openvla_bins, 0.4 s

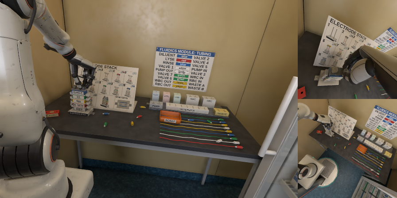R -379 -79 914, -10 91 40, 50 -30 81, 12, tips 20 50 176, 34 82 178, 9 86 178, -14 61 80, -31 59 73. Base. Camera 500, 9 -92 -39

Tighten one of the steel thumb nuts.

128 129 129 119 214 164 0 128 128 128 128 128 128 128 128 128 128 128 128 128 128 128 128 128 128
